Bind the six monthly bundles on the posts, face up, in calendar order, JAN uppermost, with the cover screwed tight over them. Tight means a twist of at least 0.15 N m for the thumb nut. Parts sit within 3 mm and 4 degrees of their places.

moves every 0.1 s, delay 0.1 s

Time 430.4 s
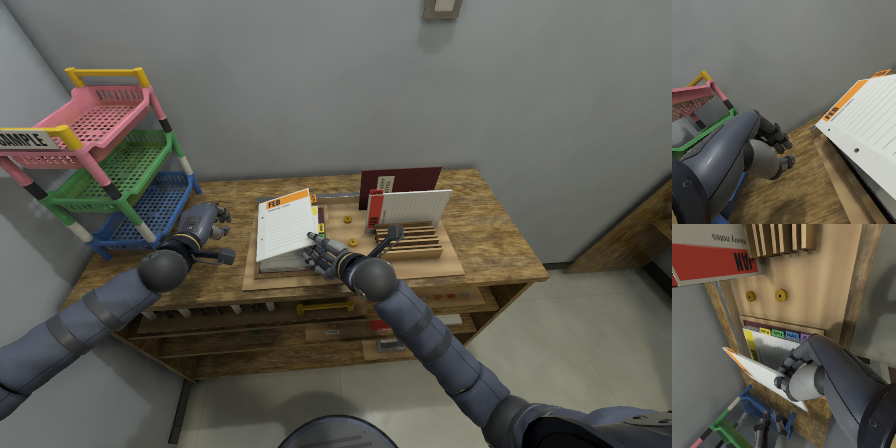C549 R485625351425498567519595524000t515539624i519554625m504552625r488550620l472550609e566632260 L430626363508582556507556417008t515465624i521442626m504442625r488441622l472439609e378598252 E492548

R500510500502506500500e483505481
R500509500502506501500t502531484m501493497e483504481
R500507500502504501500e485503484
R500505499501503500500e488502487
Re492501493
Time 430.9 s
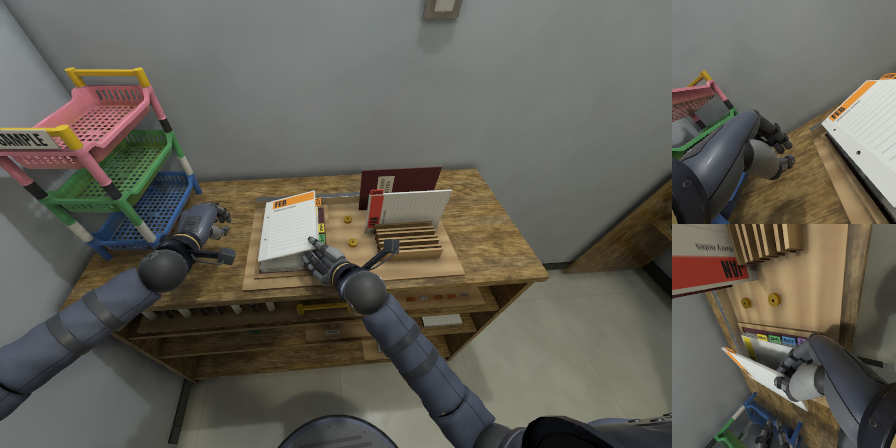C549 R486629351432496573521595524000t515539624i519554625m505553625r488550620l472550609e558634251 L430626363508582556507556417008t515465624i521442626m504442625r488441622l472439609e378598252 E492548

hold
hold
hold
hold
hold
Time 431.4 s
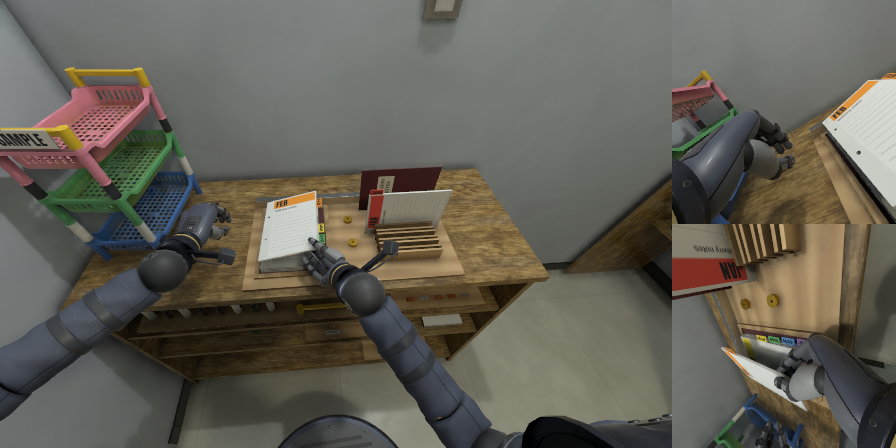C549 R486630351432497573521595524000t515539624i519554625m505553625r488550620l472550609e558634251 L430626363508582556507556417008t515465624i521442626m504442625r488441622l472439609e378598252 E492548

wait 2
R500500500
R500501500500499501500
R501501500500499502500
R501501501
R500501500500499501500t501531485
R500502500
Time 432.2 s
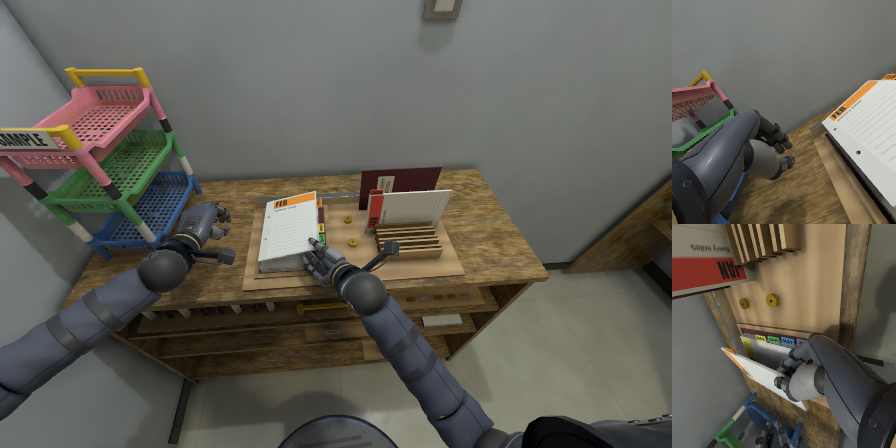C549 R486630351431496572520595524000t515539624i519554625m505553625r488550620l472550609e559634251 L430626363508582556507556417008t515465624i521442626m504442625r488441622l472439609e378598252 E492548

R500503500
R501505500
R500505500
R500504500
R500503500
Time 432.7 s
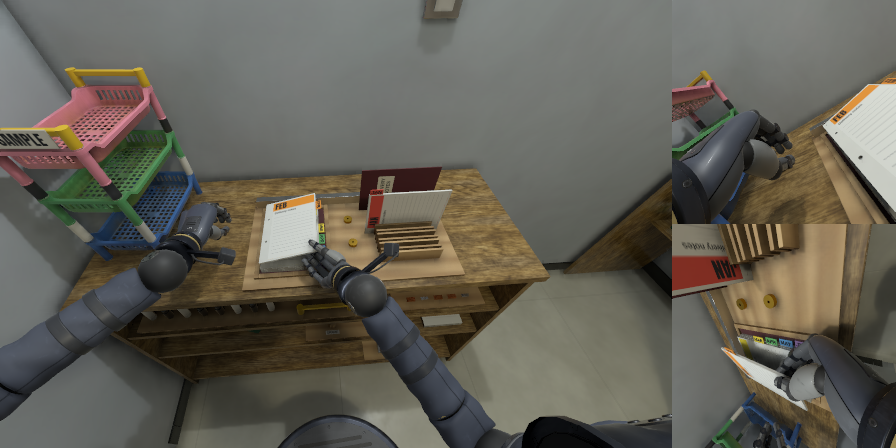C549 R486632351431496572519595524000t515539624i519554625m505553625r488550620l472550609e559634250 L430626363508582556507556417008t515465624i521442626m504442625r488441622l472439609e378598252 E492548

hold
hold
hold
hold
hold
Rt500516494i501491497m500496499
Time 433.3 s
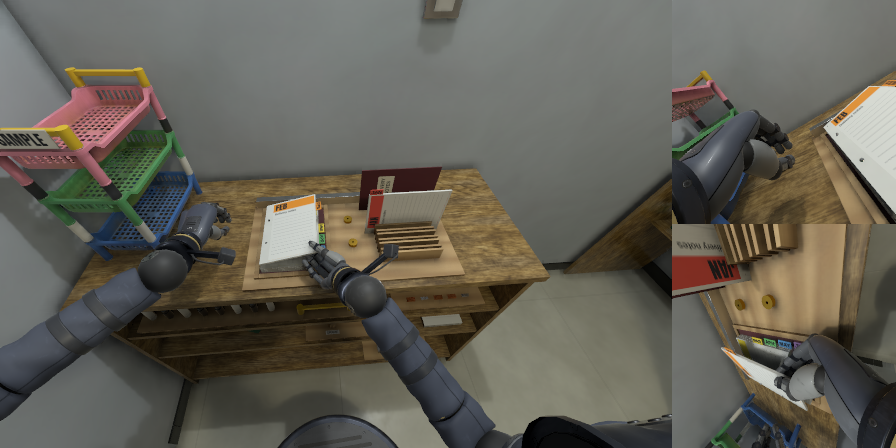C549 R486633351431496572519595524000t515539624i519554625m505553625r488551620l472550609e559634250 L430626363508582556507556417008t515465624i521442626m504442625r488441622l472439609e378598252 E492548

Rt501500500i500499500m500499500r500499500
Rt500499500i500501500m500501500r500502500l500502500
Rt500498500i499503500m500503500r500504500l500503500
Rt499497499i499504499m500504499r500505500l500505500
Rt499495500i500507500m500508500r500509501l500508500
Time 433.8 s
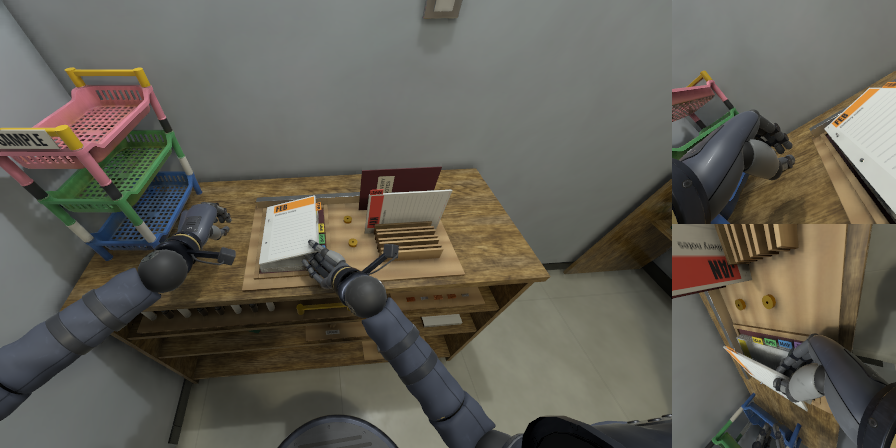C549 R486633351431495572519595524006t515536624i519558625m505556625r488554620l472553609e559634250 L430626363508582556507556417008t515465624i521442626m504442625r488441622l472439609e378598252 E492548

Ri501507500r500508501l500510500
Rt500497500i502506500m499504500l500507500
Rm499502500r499504501l500506500
Ri502501500r499504501
Ri501499500m499502500
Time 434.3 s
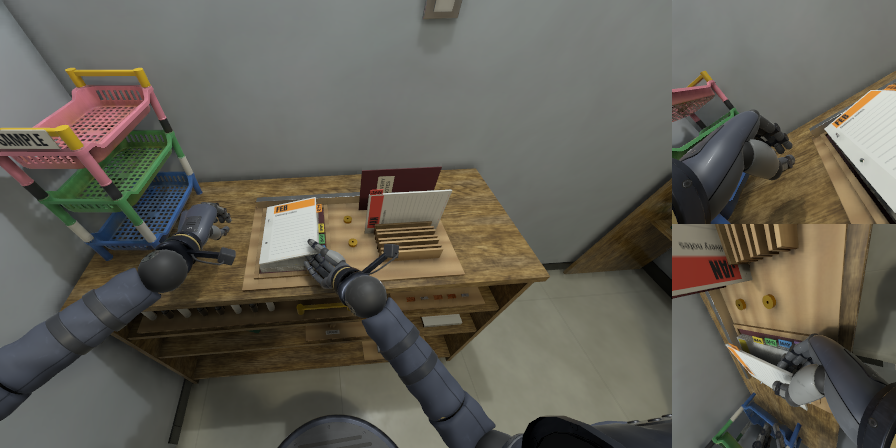C549 R486633351431495572519595524017t515532624i521566625m504562625r488561621l472564609e559634250 L430626363507582556507556417008t515465624i521442626m504442625r488441622l472439609e378598252 E492548

Ri500498500r500504501
R500502499499500499500
R500502499497500498500m499501501r500504501
R500502499494500495500i500498500
R501502499491500492500r499504500
R501502499489500489500
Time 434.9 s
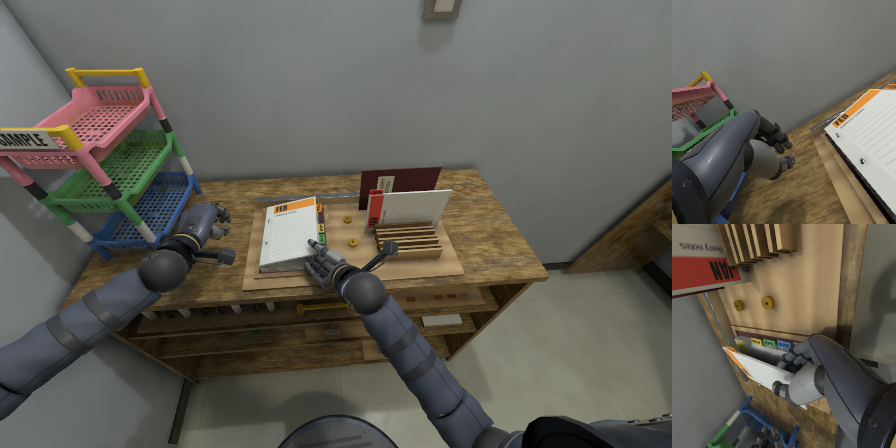C549 R486633351431506572526595516017t515531624i521564625m503562626r488563622l472565609e557634253 L430626363508582556507556417008t515465624i521442626m504442625r488441622l472439609e378598252 E492548

R501501499487500487500i500498500m500501500e488496525
R502501498485500486500r500502501
R502501498485500486500m501500500
R504499496487500487500m501499500r500498500
R507498492490500490500
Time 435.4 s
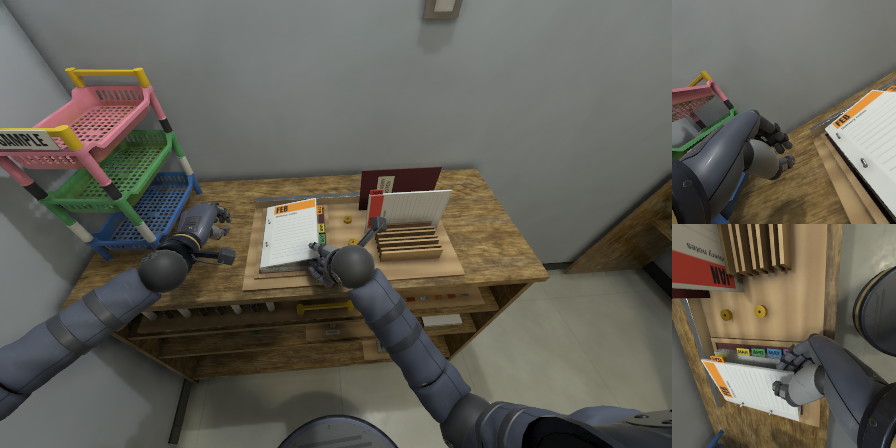C549 R487635350436538567547588495017t515531624i521563626m504563626r487566622l472565609e549631266 L430626363507582556507556417008t515465624i521442626m504442625r488441622l472439609e378598252 E492548

R512495489494498493500r500498499
R516490488498496495500
R520483491503492496500t500502500i500498500m500498499r501493500l501494500e521500503
R521477495508487497500t501507498i500496499m500497499r500496500l501497500e530499505
R521470501511482497500t501508498i500495499m500497499e536496509
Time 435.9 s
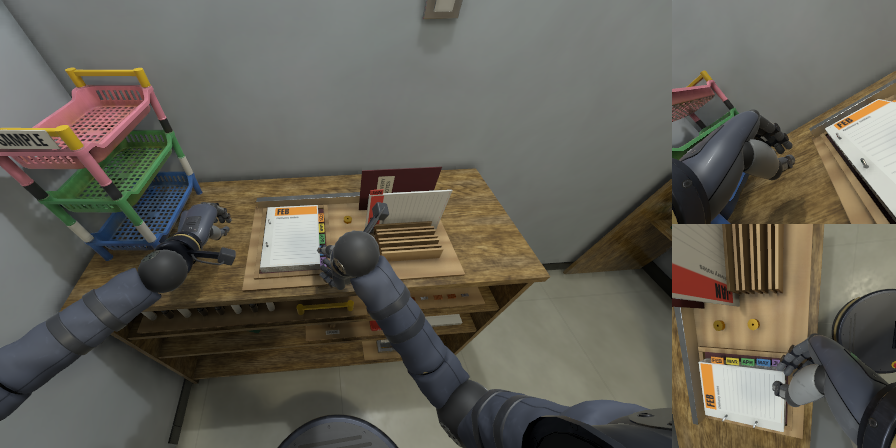C549 R496629344434547558557582500013t515534624i521560625m504561625r488559622l473561610e557631268 L430626363508582556507556417008t515465624i521442626m504442625r488441622l472439609e378598252 E492548

R520465506514478497500t500502500i500499500m500499500e538492513
R520462509515476497500t501510497i500494498m500497499e540488515
R520462509515476496500t499497502i500501501m500499501e540486516
R522462510516476496500t500504499i500497500m500498500e541483515
R525465512516476495500t499493502i500504501m500501500
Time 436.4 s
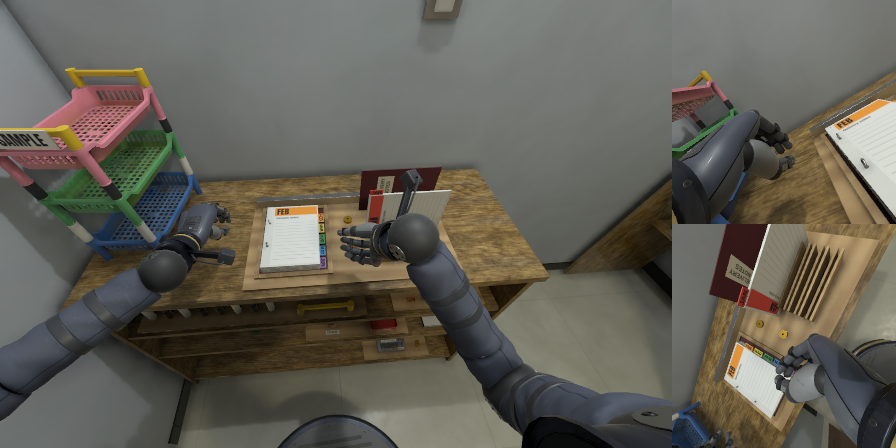C549 R505611347417540540554573541003t516540623i521557625m504559625r487559621l473562609e578624276 L430626363508582556507556417008t515465624i521442626m504442625r488441622l472439609e378598252 E492548

R531470515516477493500i500502500m500501500
R538478518517479490500
R546485522517480488500
R553491525518482486500
R556495527518483485500
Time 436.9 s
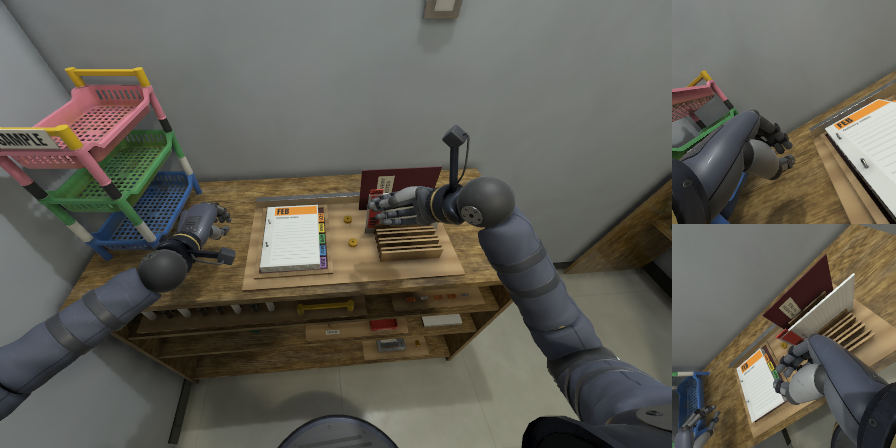C549 R525598356413546517540546579010t515535624i521559625m504559625r487559621l473562609e602611277 L430626363508582556507556417008t515465624i521442626m504442625r488441622l472439609e378598252 E492548

R557497527518483485500
R557496527519483485500
R557496527519483485500
R555498526518484485500
R552502523517486486500
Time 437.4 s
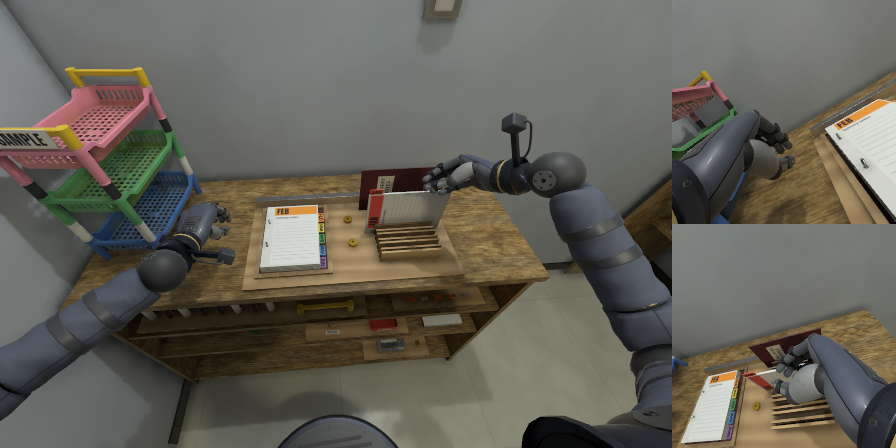C549 R556596370424564510519507598010t515535624i521559625m504559625r487559621l473562609e616598273 L430626363508582556507556417008t515465624i521442626m504442625r488441622l472439609e378598252 E492548

R545508518513489489500
R536511513509492492500
R525513508506495495500
R515512504
R507509501
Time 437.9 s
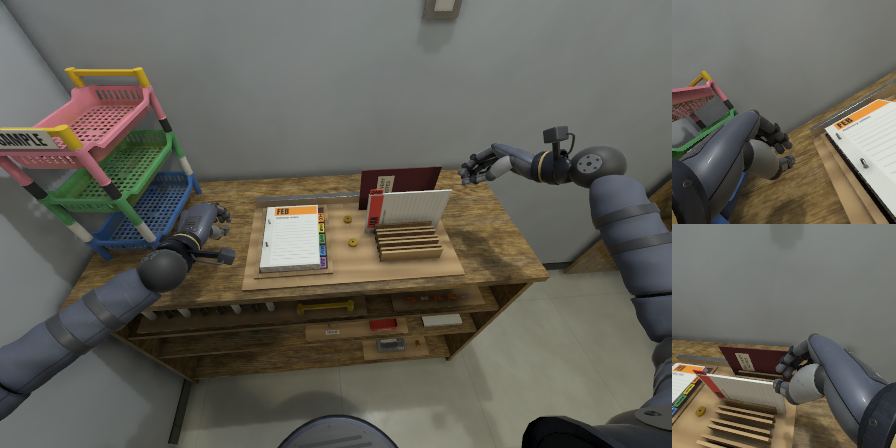C549 R576602378432573511503487599010t515535624i521559625m504559625r487559621l473562609e617597273 L430626363508582556507556417008t515465624i521442626m504442625r488441622l472439609e378598252 E492548

R502504500500500499500
hold
hold
hold
hold
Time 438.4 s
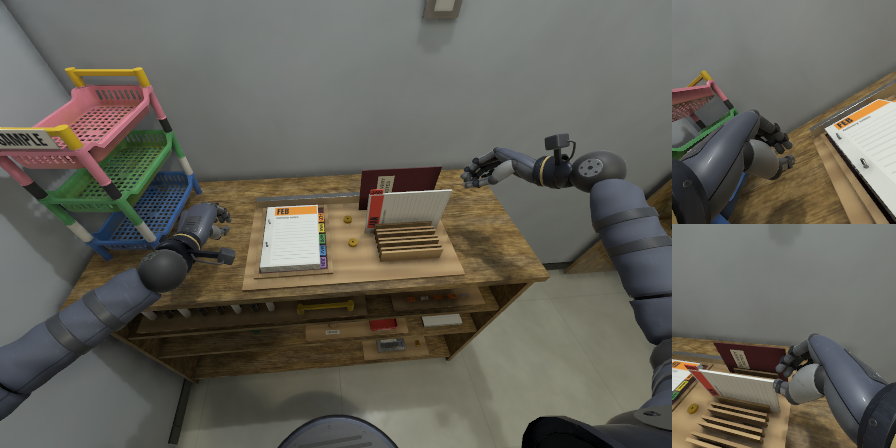C549 R577603378433573511503487599010t515535624i521559625m504559625r487559621l473562609e617597273 L430626363508582556507556417008t515465624i521442626m504442625r488441622l472439609e378598252 E492548

R497504500
R493508501
R487513502
R484516503
R484517502
R486515502
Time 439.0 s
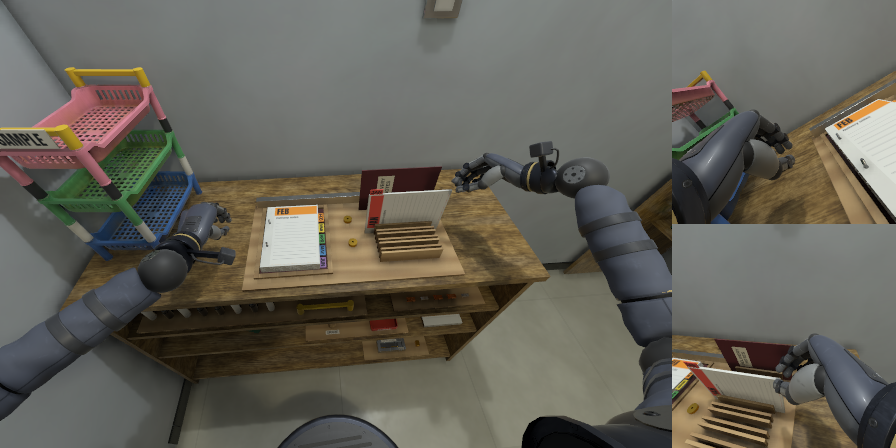C549 R571610379433573511503487599010t515535624i521559625m504559625r487559621l473562609e614600273 L430626363508582556507556417008t515465624i521442626m504442625r488441622l472439609e378598252 E492548

R488512502
R490510502
R494507501
R496504500
R498502500
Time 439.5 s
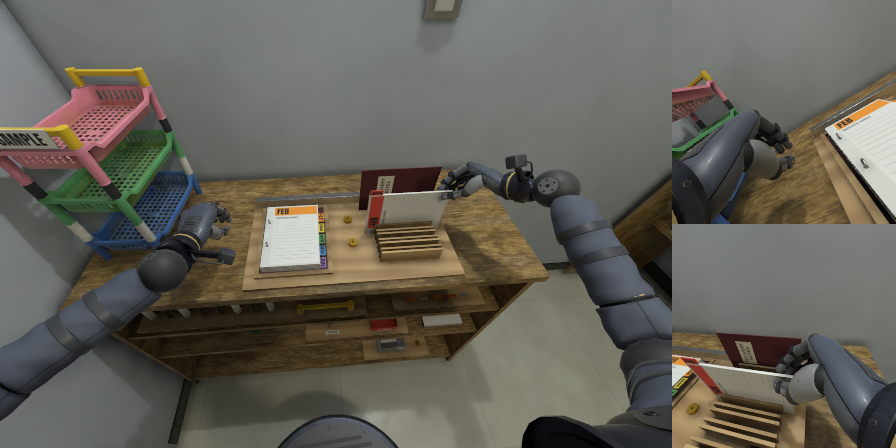C549 R567615380433573511503487599010t515535624i521559625m504559625r487559621l473562609e612603274 L430626363508582556507556417008t515465624i521442626m504442625r488441622l472439609e378598252 E492548

hold
hold
Rt500503500i500497500m500496500r500496500l500495500
Rt500504500i500496500m500495500
Ri500496500m500495500r500495500l500494500
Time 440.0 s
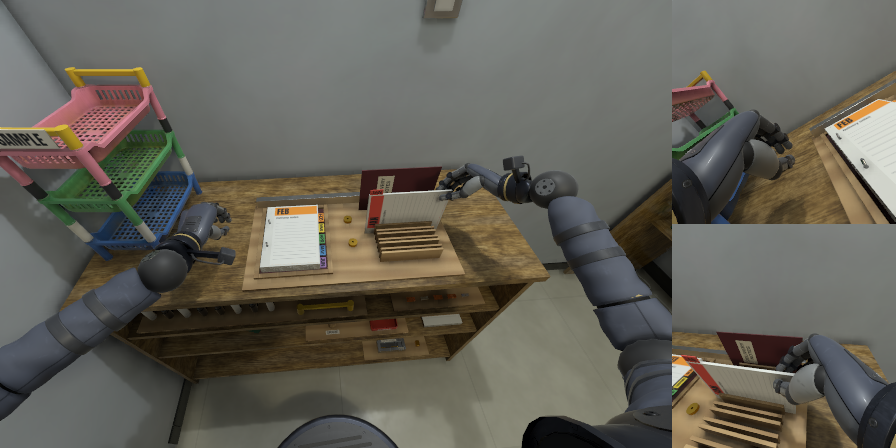C549 R566615380433573511503487599005t515537624i521557625m504556625r487557621l473558610e611603274 L430626363508582556507556417008t515465624i521442626m504442625r488441622l472439609e378598252 E492548

Rt500504500i500496500m500495500r500495500l500495500
Rt500499500i500496500m500499500r501500500
Ri500495500m500501500
Rt501513496i500495498m500497498r501498499l500497500
Rt503526490i499490495m500493497r500497499
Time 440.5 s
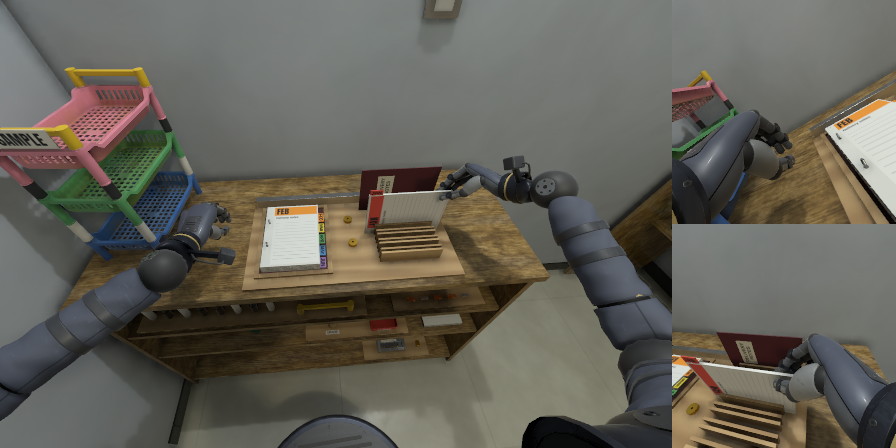C549 R566615380433573512503487599003t515536624i521553626m504554625r488555621l472553610e611603274 L430626363508582556507556417008t515465624i521442626m504442625r488441622l472439609e378598252 E492548

Rt504534483i498485492m500490495r500496498
Rt504531484r500496498
Rt504530485i500483492m501489495r501495498
Ri503482492
hold
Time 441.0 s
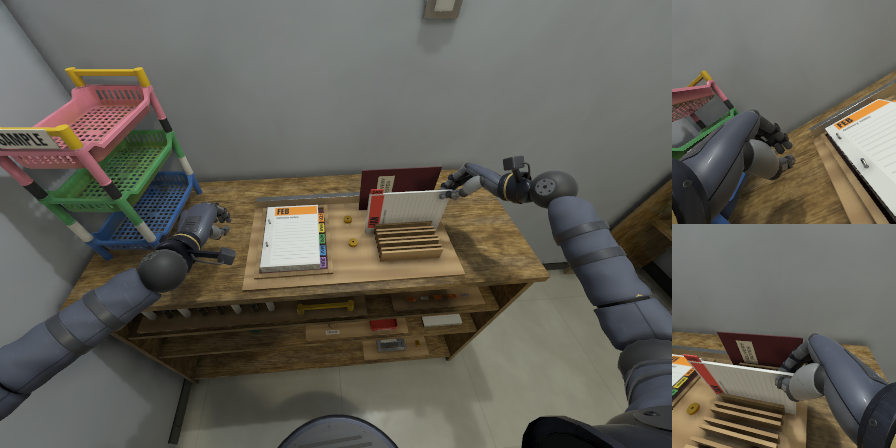C549 R566615380433573511503487599000t514540624i519554625m503554625r487555621l472551610e611603274 L430626363508582556507556417008t515465624i521442626m504442625r488441622l472439609e378598252 E492548

Ri500483492
R498495499500500498500
R495488499501500494500
R491478499501501489500
R486470499501500485500
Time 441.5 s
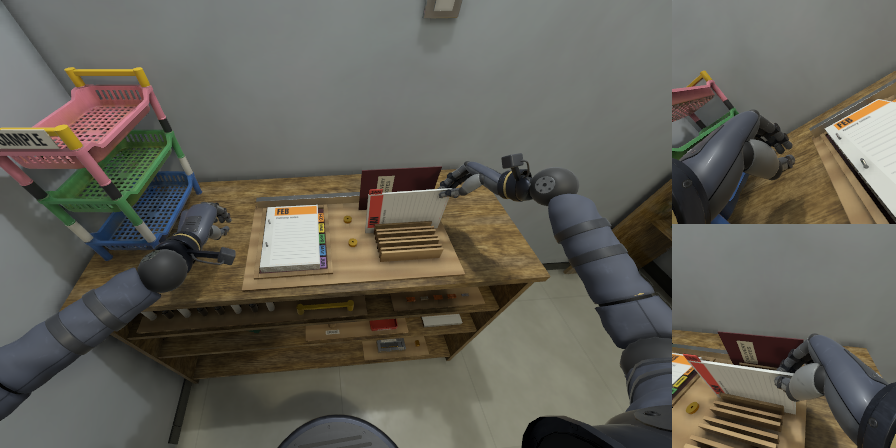C549 R565612380438577512502486599000t515540624i519554625m503554626r488555621l472551610e613600276 L430626363507582556507556417008t515465624i521442626m504442625r488441622l472439609e378598252 E492548

R481461498501500482500
R477455498501500480500
R474449498502501482500
R469446497502501486500
R463444496501500490500
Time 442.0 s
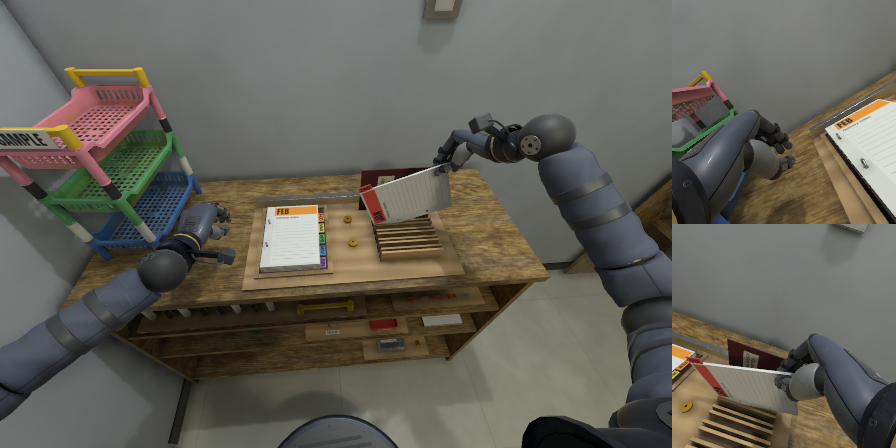C549 R554590379466593515497483599000t515540624i519554625m503553625r488554621l472551610e610589292 L430626363507582556507556417008t515465624i521442626m504442625r488441622l472439609e378598252 E492548

R459443496500500493500
R460447496498502496500t502529486i501480491r499500500
R463456495495505499500
R468469494491508502500
R473481494488512504500t501529485i500481491m501492495r501499500e473476523
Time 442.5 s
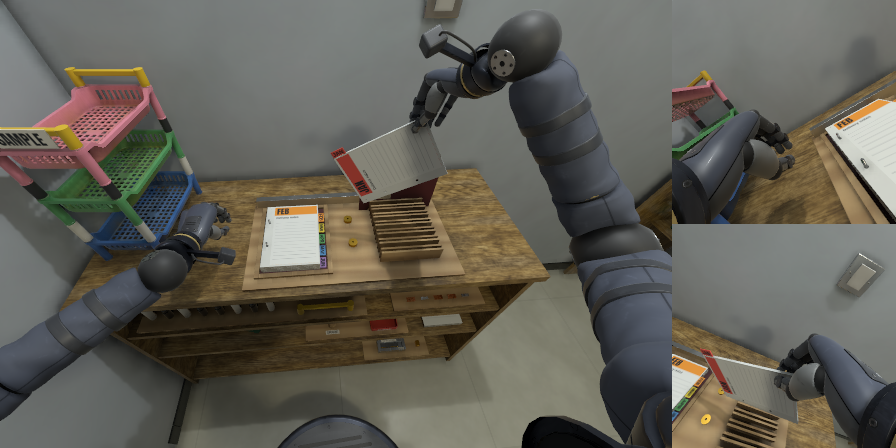C549 R534564377475596512501488599000t516540624i520555626m503552625r487552620l472551610e592575313 L430626363507582556507556417008t515465624i521442626m504442625r488441622l472439609e378598252 E492548

R479493493485516507500e485474515
R483502492482518509500e494474509
R484506492481519509500t501529486i503479490r500499500e496474507
R484506492481520509500e496475506
R484506492481520510500e495479505
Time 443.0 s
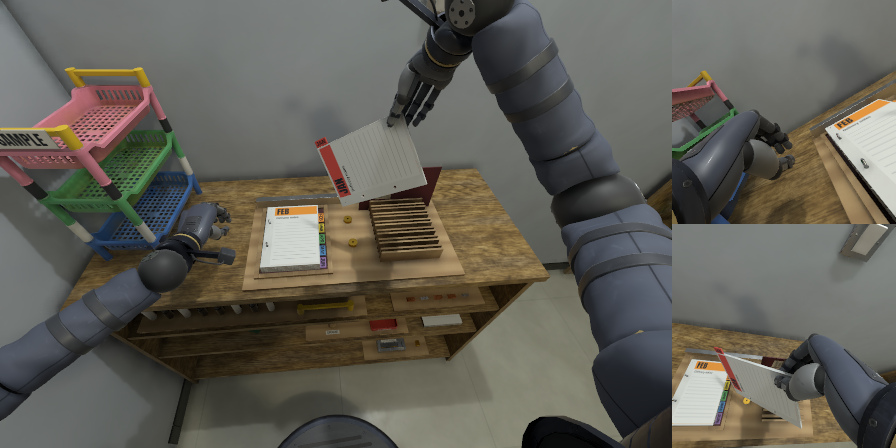C549 R523563372463593492531521593000t516540624i518555625m503552624r488550620l472551610e587562319 L430626363507582556507556417008t515465624i521442626m504442625r488441622l472439609e378598252 E492548

R484505492481520510500t500529486i500481491m501492497r500498499e491488505
R485506491481520510500
R485507491481520510500
R484509491482519510500t500530485i499483492
R484513490484519511500
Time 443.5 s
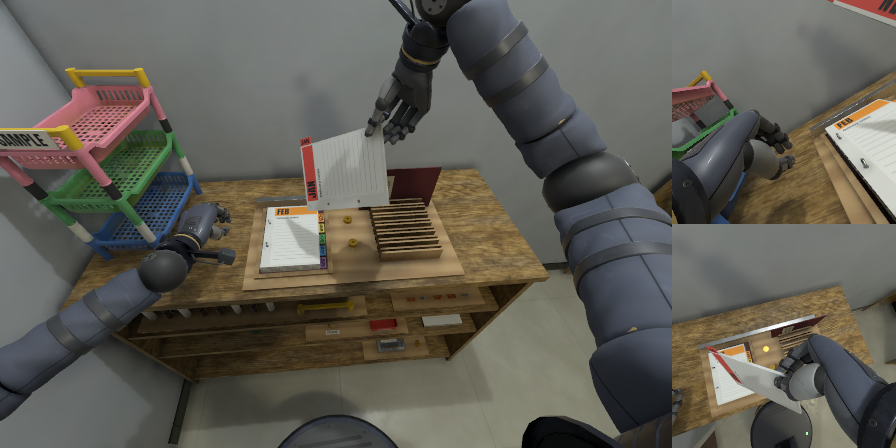C549 R514566367442578479554557563000t515539624i521554625m503552625r488551621l472551610e580562322 L430626363507582556507556417008t515465624i521442626m504442625r488441622l472439609e378598252 E492548

R484520489489520513500
R484528488494521515500
R485536487499521517500
R484542487503521518500
R483546486505522518500
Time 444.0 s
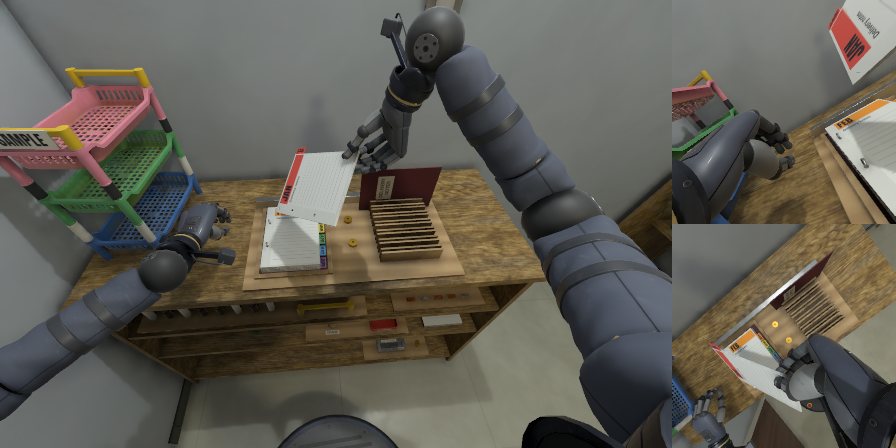C549 R504580361418557497553578534000t515539624i520554625m503552625r488550620l472551610e584582315 L430626363508582556507556417008t515465624i521442626m504442625r488441622l472439609e378598252 E492548

R481547485506522518500
R481547485506522519500
R481547485506521519500e500554456
R480547485506521519500t499530485e483563445
R479546486506521518500e466567432
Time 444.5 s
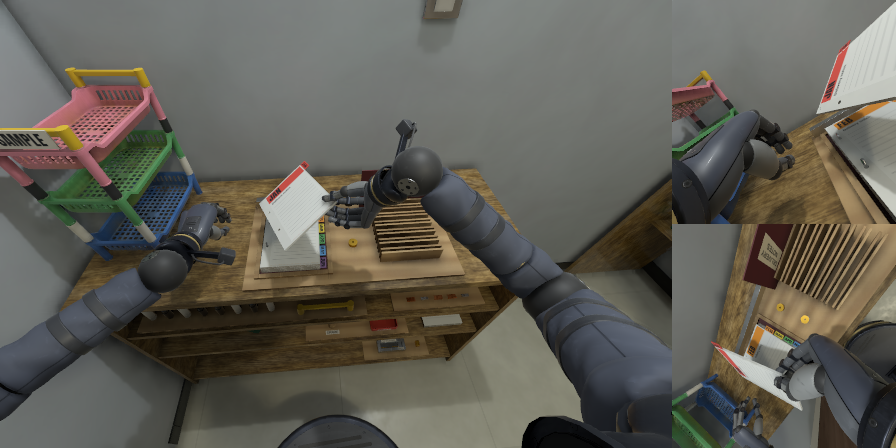C549 R493604355410526536536590525000t515539624i520554625m503552625r488550620l472551610e584612292 L430626363508582556507556417008t515465624i521442626m504442625r488441622l472439609e378598252 E492548

R481542487505520516500e458558427
R485536489505517514500e458543431
R490526492504513510500e469525449
R493518495502509506500
R496509498
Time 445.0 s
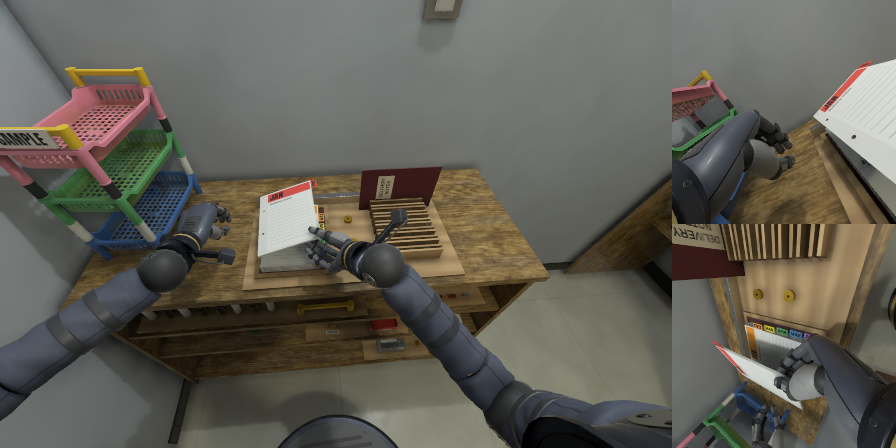C549 R486622351422501563520595524000t515539624i520554625m503552625r488550620l472551610e568631263 L430626363508582556507556417008t515465624i521442626m504442625r488441622l472439609e378598252 E492548

hold
hold
hold
R500500500501500501500t498530485
hold
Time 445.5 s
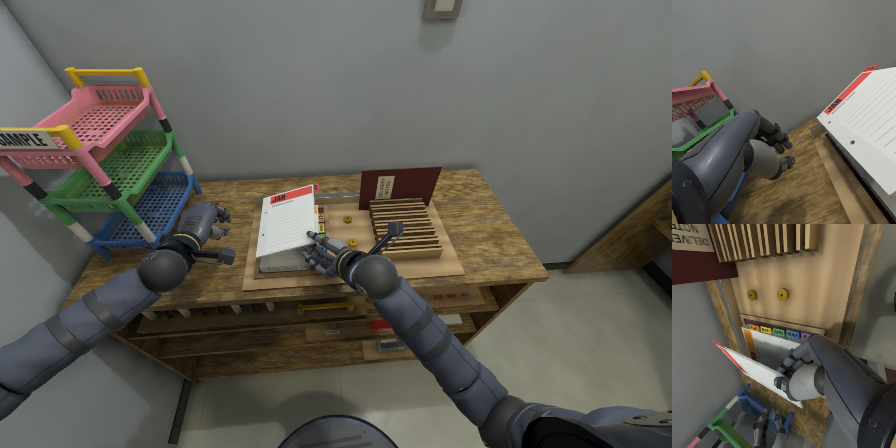C549 R485623351424500565519595523000t515539624i520554625m503552625r488550620l472551610e567632262 L430626363508582556507556417008t515465624i521442626m504442625r488441622l472439609e378598252 E492548

hold
hold
R500502500
R500505500
R500508500500501500500
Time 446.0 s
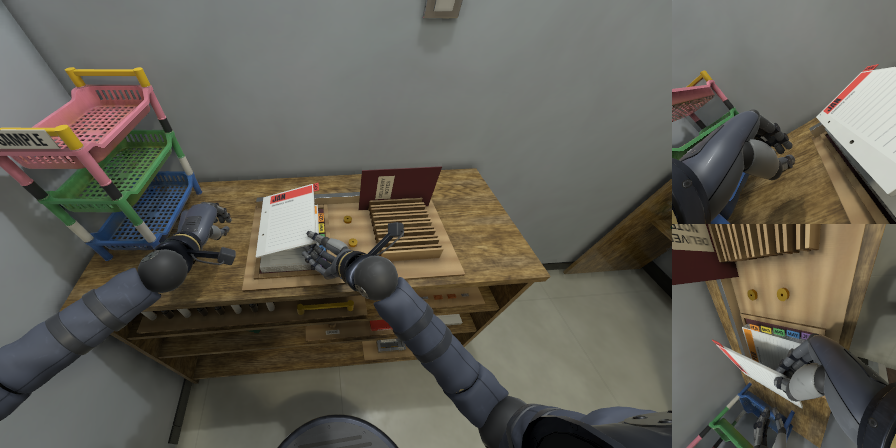C549 R485624351424499565519595524000t515539624i520554625m503552625r488550620l472551610e567632261 L430626363508582556507556417008t515465624i521442626m504442625r488441622l472439609e378598252 E492548

R500510500
R500509500500501500500
R500506500
R500503500
R500501500500500501500
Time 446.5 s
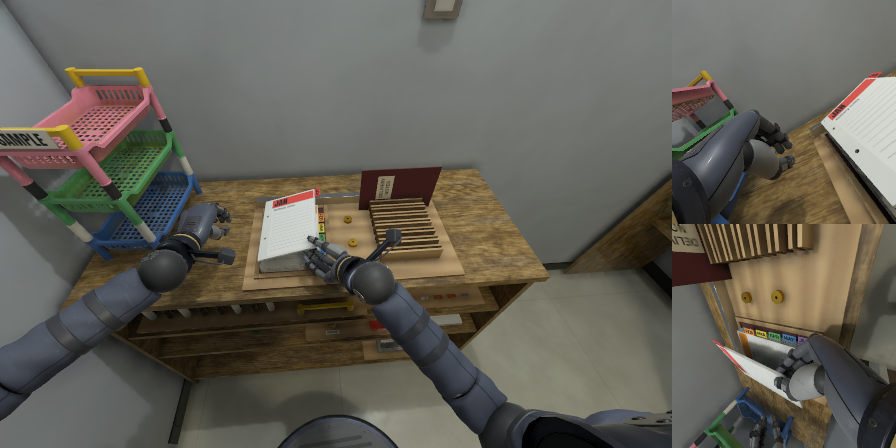C549 R485628351425500566520595523000t515539624i520554625m503552625r488550620l472551610e566632259 L430626363508582556507556417008t515465624i521442626m504442625r488441622l472439609e378598252 E492548

Rt497530485m502493497r500498499
hold
hold
hold
hold
